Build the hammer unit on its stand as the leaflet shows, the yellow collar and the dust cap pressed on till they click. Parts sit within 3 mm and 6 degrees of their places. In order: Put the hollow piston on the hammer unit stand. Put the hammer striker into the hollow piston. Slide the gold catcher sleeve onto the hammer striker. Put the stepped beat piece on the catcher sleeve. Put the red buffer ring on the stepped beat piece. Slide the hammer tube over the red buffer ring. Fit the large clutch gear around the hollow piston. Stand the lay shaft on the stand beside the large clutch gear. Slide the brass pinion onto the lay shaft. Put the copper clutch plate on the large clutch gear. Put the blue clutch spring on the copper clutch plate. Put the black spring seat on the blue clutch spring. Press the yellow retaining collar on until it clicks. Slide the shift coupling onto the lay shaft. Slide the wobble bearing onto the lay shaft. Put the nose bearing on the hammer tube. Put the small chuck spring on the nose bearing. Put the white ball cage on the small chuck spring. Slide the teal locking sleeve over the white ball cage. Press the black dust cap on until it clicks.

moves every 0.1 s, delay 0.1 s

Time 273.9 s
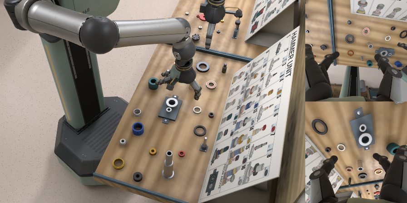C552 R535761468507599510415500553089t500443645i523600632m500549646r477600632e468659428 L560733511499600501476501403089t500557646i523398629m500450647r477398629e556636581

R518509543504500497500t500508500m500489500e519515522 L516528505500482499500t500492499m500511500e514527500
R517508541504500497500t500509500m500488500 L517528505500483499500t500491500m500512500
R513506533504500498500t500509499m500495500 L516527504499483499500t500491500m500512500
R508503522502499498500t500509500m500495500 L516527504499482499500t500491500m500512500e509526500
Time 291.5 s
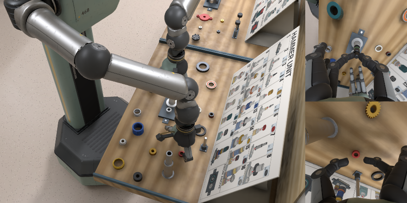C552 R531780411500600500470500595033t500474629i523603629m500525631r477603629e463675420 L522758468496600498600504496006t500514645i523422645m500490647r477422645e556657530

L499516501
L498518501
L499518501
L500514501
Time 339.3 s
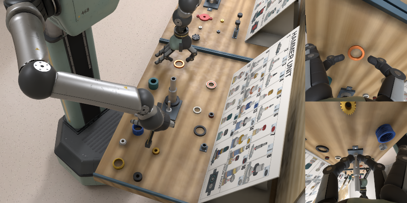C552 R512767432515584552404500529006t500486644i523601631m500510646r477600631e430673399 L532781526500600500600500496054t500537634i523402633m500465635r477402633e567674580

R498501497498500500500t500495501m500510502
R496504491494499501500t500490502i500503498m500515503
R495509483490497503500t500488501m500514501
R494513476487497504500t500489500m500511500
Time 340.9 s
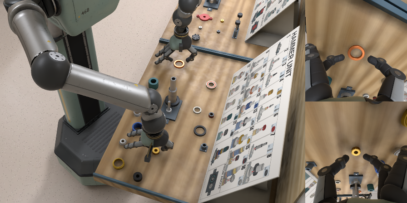C552 R507777413504598520402500521035t500473645i523602629m500525646r477602629e439668403 L532781526500600500600500496054t500537634i523402633m500465635r477402633e567674580

R499510500
R499507500
R499504500
hold
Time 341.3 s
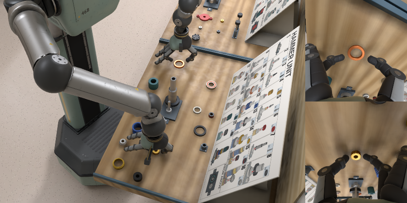C552 R507781412504598521402500521035t500473645i523602629m500525646r477602629e440671403 L532781526500600500600500496054t500537634i523402633m500465635r477402633e567674580

R499500501
hold
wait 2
R499500500t500503500m500497500
R499501500t500507500m500494500
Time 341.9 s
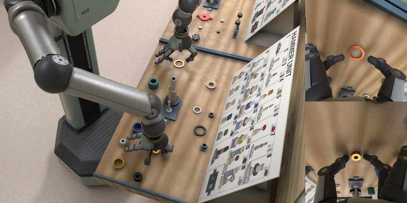C552 R507782412504598521402500521035t500473645i523602629m500525646r477602629e440671403 L532781526500600500600500496054t500537634i523402633m500465635r477402633e567674580

Rt500510500m500490500
Rt500512500m500489500
Rt500503499m500495499
Rt500507498i500496503m500490496r500496504
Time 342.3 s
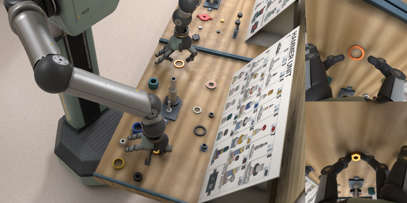C552 R508782412505598520402500521020t500480645i523602629m500518647r477602629e440671403 L532781526500600500600500496054t500537634i523402633m500465635r477402633e567674580

Rt500511495i500494505m500483492r500494505
Rt500512495i500494505m500482492r500494505
Rt500513495i500494505r500494505
R498499501i500494505r500494505
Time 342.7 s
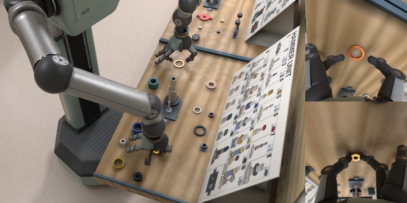C552 R508782412505598520402500521017t500481644i523597634m500516646r477597634e440671403 L532781526500600500600500496054t500537634i523402633m500465635r477402633e567675580

R499493504500501500500i500493505r500493505
R502486510t500511497i500493504m500485495
R506479522500503500500t500507498m500491497
R509475533500504500500t500505498i500495503m500493498r500497502
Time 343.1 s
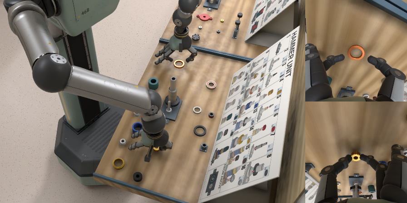C552 R508779415505598521402500522018t500481645i523588640m500516646r477589640e439670403 L532781526500600500600500496054t500537634i523402633m500465635r477402633e567674580

R511474540500504500500t500505498i500494503r500496502
R512475543500505500500i500494503r500497502
R512476544500505501500
R512477544500505501500i500497501r500498501
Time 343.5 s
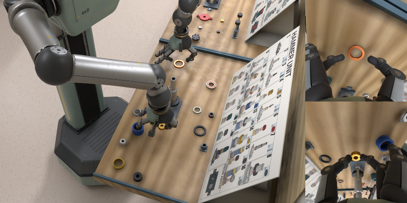C552 R514768433506598520404500529019t500480645i523582643m500517646r477586642e441665405 L532781526500600500600500496054t500537634i523402633m500465635r477402633e567674580

R511480544500505500500r500499500
R511482543500505500500
R509487535500504500500r500499500
R506492525500503500500r500497501
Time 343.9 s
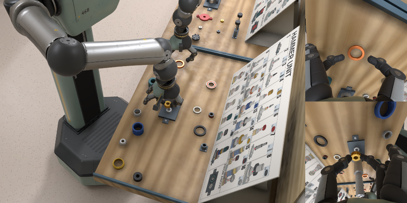C552 R519760452507598519407500536019t500480645i523580644m500517646r477585642e449662410 L532781526500600500600500496054t500537634i523402633m500465635r477402633e567674580

R502497512
R500498503i500501500r500497501
R499499500
hold
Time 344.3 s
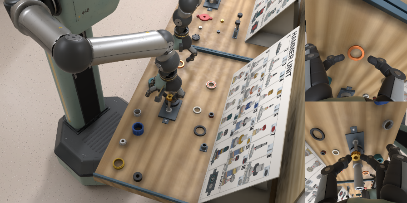C552 R520758457507598519408500538019t500480645i523580644m500517646r477581643e452662412 L532781526500600500600500496054t500537634i523402633m500465635r477402633e567674580

hold
hold
hold
R498499499
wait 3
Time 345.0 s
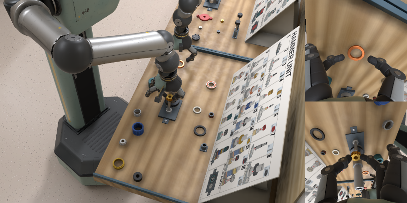C552 R520758457507598519408500538019t500480645i523581644m500517646r477580644e452662412 L532781526500600500600500496054t500537634i523402633m500465635r477402633e567674580

R498505500501500499500 L499504500
R498512500 L498508500
R498514500501500500500 L498509500
R499514500 L499508499
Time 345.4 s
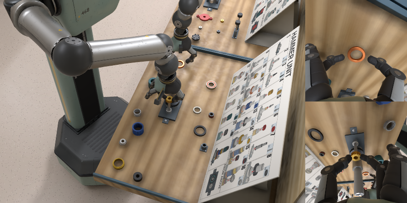C552 R520762457508598520408500538019t500480645i523581644m500517646r477580644e452664412 L532784526500600500600500496054t500537634i523402633m500465635r477402633e567676580

R499518500 L499506500
R498524501 L499503500
R498524500e506513503 L499501500
R499520500
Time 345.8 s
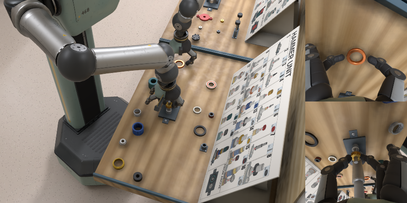C552 R520771457507598520408499538019t500480645i523581644m500517646r477580644e453669412 L532786526500600500600500496054t500537634i523402633m500465635r477402633e568677579

R499511500 L498500500
hold
hold
Rt500504499m500494498 L498501500t500499498m500502498
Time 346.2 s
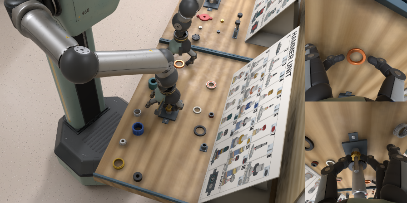C552 R520775457508598520408499538018t500481645i523581644m500517646r477580644e454672412 L532786526500600500600500496054t500537633i523402633m500465635r477402633e568678579

R498498500t500501500m500498500 Lt500495496m500505496
Rt500499500m500501500 L499501500t500491496m500508496e500505502
R498498498 L499500500t500489497m500510497
R496496491501500499500t500499500 Lm500510499
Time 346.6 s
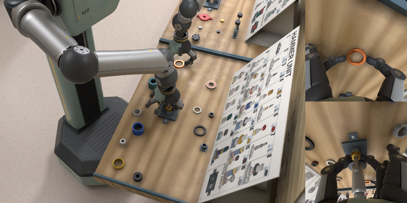C552 R520775456508598520408499538021t500479645i523581644m500518647r477580644e454672412 L532787526500600500600500496043t500532630i523402633m500471631r477402633e568679579

R491494480503500499500t500499500m500501500 Lt500503502m500505498
R483492470504500498500t500497500m500503500 Lt500503502i500497498m500506497r500497498
R476491464506500497500t500493500i500511494m500508500r500510494 Lt500502502i500498499r500498499
R468491466507500497500t500490500i500515491m500510500r500513492 Lt500496498i500499499m500508499r500499499
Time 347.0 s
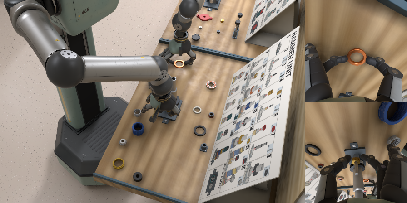C552 R515772447510596525408500538024t500478645i523581644m500520647r477580643e447671407 L532786526500600500600500496041t500532630i523401632m500474630r477401632e567679580

R462493473507500497500t500488500i500515491m500512500r500517489 Lt500495497m500507499
R458498482506500497500t500490500i500512491m500510500r500513492
R457502490506500498500i500508493r500507496 L499500501i500499499r500499499e500504501
R466505497504500498500r500505496e467504493 L499499501t500494497i500499499m500508498r500499499e501505501
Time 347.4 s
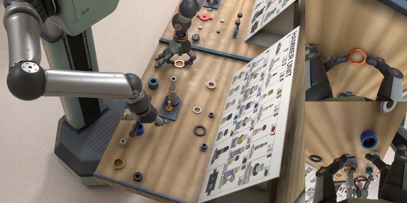C552 R499771436515593534408500538048t500466645i523598633m500532647r477599632e424671398 L532786526500600500600500496040t500532630i523403634m500474630r477403634e567679580

R477507500503500499500i500503497 L500498501
R489504501 L500497501i500499499m500510497r500499499
Rr500504497 L500495500
L499487496t500493497i500499499m500512495r500499499
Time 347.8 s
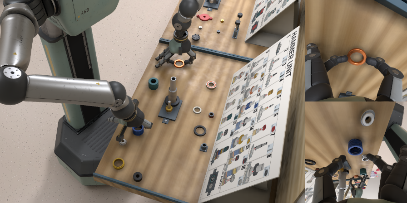C552 R490773436516591538408500538052t500464645i523602629m500534647r477599632e413673395 L532786526500600500600500496040t500532629i523405636m500474631r477405636e567680581

R499499500r500503497 L497479492
Rr500501499 L495470483t500492497i500499499m500514494r500499499e501478480
L494463473e501471472
L494461468t500491497m500515494e499472469
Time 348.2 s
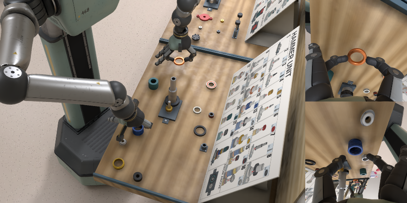C552 R490773436516591538408500538052t500464645i523602629m500534647r477603629e413673395 L531775520500600500600500496040t500532629i523407637m500474631r477407637e568674577

L493462466t500490496i500498498m500516493r500498498e498475470
L493463465e495471469
L493465464t500489496i500498498m500518492r500498498e491468467
L492466462e486463465
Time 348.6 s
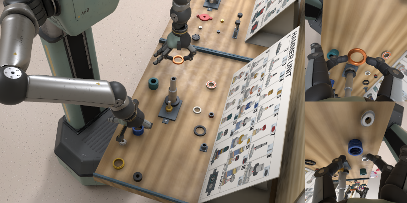C552 R490773435515591538408500538052t500464645i523602629m500534647r477603629e413673395 L528759505500600500600500496040t500532629i523410639m500474631r477410639e566662563

L492468460t500488495i500497498m500519491r500497498e485467467
L493471459e485478467
L492475458t500487495i500497498m500521490r500497498e486486467
L492479456e484489464
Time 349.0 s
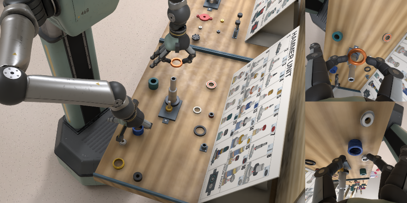C552 R490773435516591538408500538052t500464645i523602629m500534647r477603629e413673395 L525746487500600500600500496040t500532629i523409638m500474631r477409638e560648549

L492484457t500486494m500522489e484493465
L493491465499500500500t500485494i500501500m500523488r500501501e486496472
L495497475
L498499489t500484493i500501501m500524487
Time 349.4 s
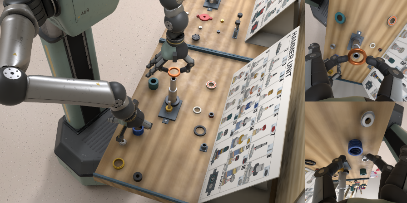C552 R490773435516591538408500538052t500464645i523602629m500534647r477603629e413673395 L522741470500600500600500497040t500532630i523409639m500474631r477409638e553644534

R500499502 L500500498i500506503m500525487r500501501
hold
Lt500483492i500505503m500526485r500502501
Li500506503
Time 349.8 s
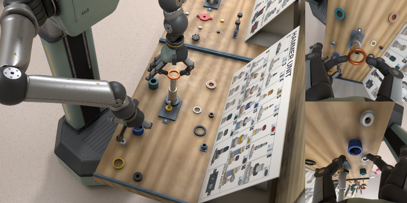C552 R490773435516591538408500538052t500464645i523602629m500534647r477603629e413673395 L522741468500600500600500496039t500532630i523415642m500474631r477410640e552645532

L499499501
L499499502
L500498503i500503501m500526486
hold
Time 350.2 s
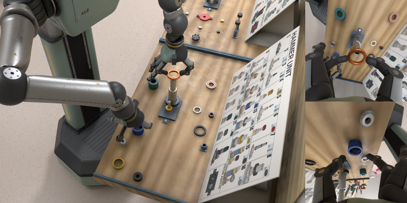C552 R490773435516591538408500538052t500464645i523602629m500534647r477603629e413673395 L522741468500600500600500496039t500532630i523420644m500474631r477415643e552645532

hold
hold
R500504499 L499511501500500502500
R499509498 L499524501499500503500
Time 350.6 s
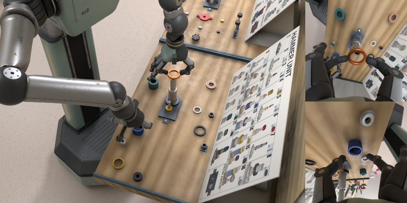C552 R490773435516591538408500538052t500464645i523602629m500534647r477603629e413673395 L522741468500600500600500496039t500532630i523422645m500474631r477416643e552645532

R499511499 L500535502
R500509500 L501537502
R500506501 L500530501
R500503501 L499520501
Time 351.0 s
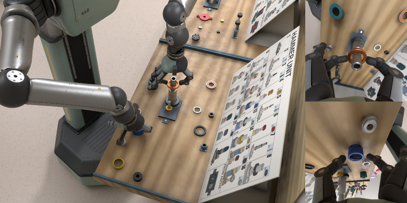C552 R490778434515591538408500538052t500464645i523602629m500534647r477603629e414675395 L522756468497600499600503496039t500532630i523422645m500474631r477416643e555654530

R500501501 L499513501499500500500
L500510502497500500500
L500506502492500500500
L500502503487500500500e512504523
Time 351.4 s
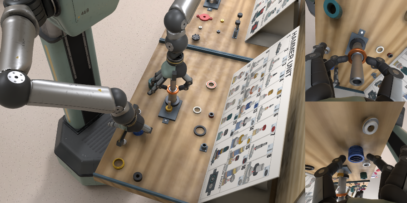C552 R490779434516591538408500538052t500464645i523602629m500534647r477603629e414676395 L522762468497600496600502496039t500532630i523422645m500474631r477416643e556658529

L500501503484500501500
L500501503483500501500
L500502502482500500500
L500503502482500500500
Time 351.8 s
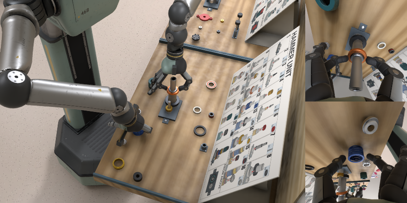C552 R490779434516591538408500538052t500464645i523602629m500534647r477603629e414676395 L522763468497596472600502496039t500532630i523422645m500475631r477416643e562662542

L500504502483500501500
L500506503483500501500
L501507503484500500500
L501509502487500500500
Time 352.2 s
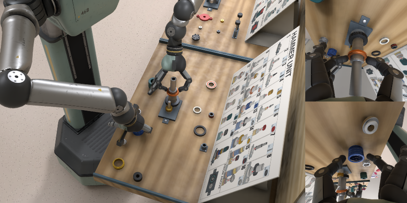C552 R490779434516591538408500538052t500464645i523602629m500534647r477603629e414676395 L522765468496586448600502495039t500532630i523422645m500475631r477416643e567671558

L500515502493500500500
L500521502
L501522501e501514499
L501520501e500511497
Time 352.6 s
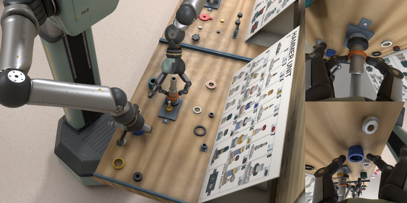C552 R490779434516591538408500538052t500464645i523602629m500534647r477603629e414676395 L522771468496580441600502495039t500532630i523422645m500475631r477416643e568680566

L501512502e500506498
hold
hold
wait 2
R500499502
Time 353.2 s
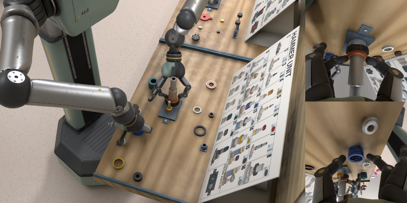C552 R490779434516591538408500538052t500464645i523602629m500534647r477603629e414676395 L522775468496580441600502495039t500531630i523422645m500474631r477416643e568683565

R501499502
hold
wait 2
R499500501t500504500m500497500 L500500501t500491497m500514494r500498499
R499501501t500507500m500493500 Lt500500499m500501500r500499500
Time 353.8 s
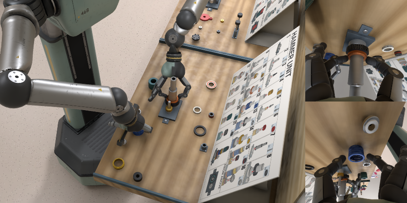C552 R490778435516591538408500538052t500464645i523602629m500534647r477603629e414676395 L522775468496580441600502495039t500531630i523422645m500474631r477416643e568683565

Rt500510500m500490500 Lt500501500m500499500
Rt500512500m500488500 L501499503
R500499501t500501500m500498500 L502495513503500500500t500502501m500499500r500501500
Rt500503499i500498502m500493498r500497502 L505492526506500500500t500502500i500498499m500498500r500499500
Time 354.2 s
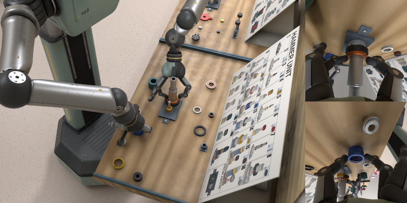C552 R490779435515591538408500538039t500471645i523602629m500528647r477603629e414676395 L522775468496581441600502495040t500532629i523422645m500473632r477415643e568683565

Rt500507497i500496503m500486495r500494505 L511490537511500499500t500504501i500489494m500494499r500492495
R499497501t500510497i500494505m500484495r500494505 L518490543515501499500t500507506i500486492m500491504r500487491e499473516
R501487502i500494505r500494505 L525491538517501499500t500507508i500486492m500490507r500487490e498472508
R503474503t500512497i500494505m500484496r500494505 L531493529519500498500t500504506i500489492e498475496
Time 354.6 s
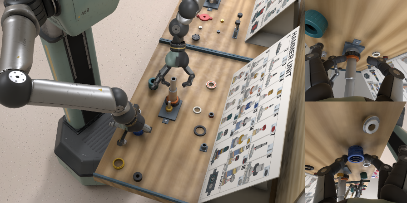C552 R490779435515591538408500538037t500471645i523599632m500526646r477598633e414676395 L527772483496588454600501495049t500535631i523413640m500468632r477409638e568675573

R508463507500501500500i500493505r500493505 L537494515520500498500i500490493r500493494e498478480
R513455513500502500500i500493504r500493504 L543495501520500498500i500492494m500500501e497479465
R518454518500503500500i500493504m500483495r500493504 L545495486518500499500r500494495e495482453
R521456520500503500500i500493504r500493504 L544496477516500499500r500494495
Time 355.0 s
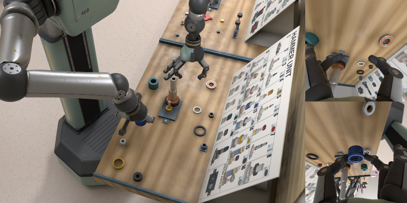C552 R494764438516591537408500540037t500472645i523591638m500527646r477590639e414669396 L543770491498598480600500495061t500540638i523399631m500461638r477404635e567665568

R524458523500503500500i500494504r500493504 L536497477513500498500r500494495
R525462525500504500500i500494503r500493504e523480509 L523497483508500498500
R527464528500504500500i500494503r500494503 L511497492504500499500
R529466531500504500500i500494503
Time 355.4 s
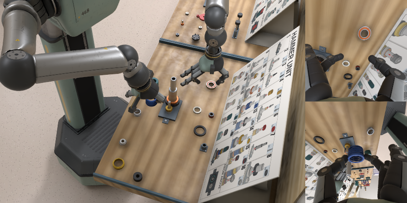C552 R505746447518591536411500545037t500472645i523583642m500527646r477582643e422660399 L559769482500600499600500495060t500539637i523398630m500462638r477398630e564661549

R532473532500505500500
R533480531500505500500
R527489526500504500500
R519495519500503499500 L499500500
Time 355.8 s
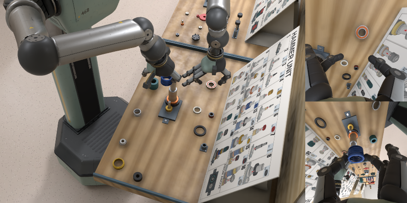C552 R518734461520591535414500551037t500472645i523578645m500527646r477579645e436654405 L560768482500600500600500495059t500539637i523398630m500462638r477398629e563661547

R508499510
R501499503
hold
hold
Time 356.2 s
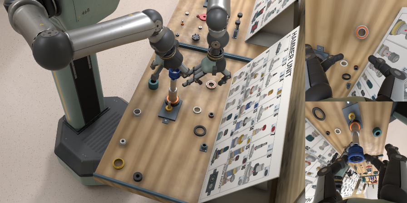C552 R524733466522591534415500553037t500472645i523577645m500527646r477579645e442654408 L560769482500600500600500495059t500539637i523398630m500462638r477398629e564661547

hold
hold
R498499500
L499499500
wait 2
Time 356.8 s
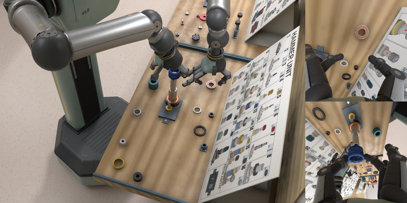C552 R524733466522591534415500553037t500472645i523577645m500527646r477579645e441654408 L560769482500600500600500495059t500539637i523398630m500462638r477398629e564661547

hold
R499510500501500500500e502504500
R498522500502500501500
R498532500
R499536500
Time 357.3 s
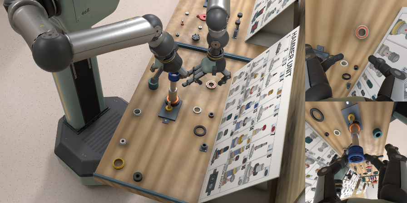C552 R524738466521591536415499553037t500472645i523577645m500527646r477579645e442657408 L560769482500600500600500495059t500539637i523398630m500462638r477398629e563662547

R499530501
R498521501
R498517501
R499517501
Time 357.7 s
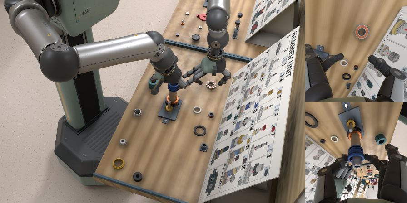C552 R524752466521591536415498553037t500472645i523577645m500527646r477579645e444665407 L560769482500600500600500495059t500539637i523398630m500462638r477398629e564661547

R499521500
R499524500
R498524501e504513500
R499519501e505510502
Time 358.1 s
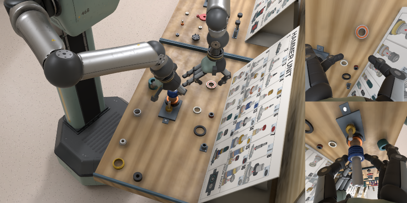C552 R524761466521591536415498553037t500472645i523577645m500527646r477579645e446670407 L560769482500600500600500495059t500539637i523398630m500462638r477398629e564661547

R499511501e503506501
hold
hold
hold
